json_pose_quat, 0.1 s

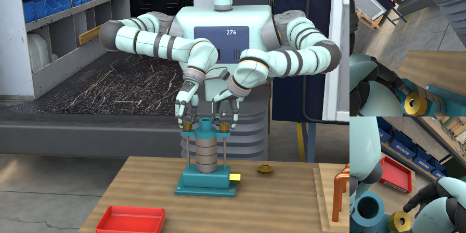R 505 -53 195, 1 0 -100, 89 -46 1, 21, tips 13 16 104, 12 63 105, 5 37 62. L 505 52 194, 0 0 -100, 47 88 0, 21, tips 12 -16 104, 13 -62 105, 5 -36 62. Base. Camera 1831 192 673, -93 -19 -32, -19 98 -4
{"right": {"position": [0.505, -0.053, 0.195], "rotation": [0.003, 0.856, 0.517, 0.001], "gripper": 0.021, "thumb": [0.013, 0.016, 0.104], "index": [0.012, 0.063, 0.105], "middle": [0.005, 0.037, 0.062]}, "left": {"position": [0.505, 0.052, 0.194], "rotation": [0.001, 0.241, 0.971, 0.000], "gripper": 0.021, "thumb": [0.012, -0.016, 0.104], "index": [0.013, -0.062, 0.105], "middle": [0.005, -0.036, 0.062]}, "base": [0.000, 0.000, 0.000]}

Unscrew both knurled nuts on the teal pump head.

{"right": {"position": [0.506, -0.053, 0.195], "gripper": 0.011, "thumb": [0.012, 0.026, 0.104], "index": [0.012, 0.057, 0.105]}, "left": {"rotation": [0.001, 0.237, 0.972, 0.000], "gripper": 0.009, "thumb": [0.012, -0.026, 0.104], "index": [0.013, -0.052, 0.105], "middle": [0.005, -0.037, 0.061]}}
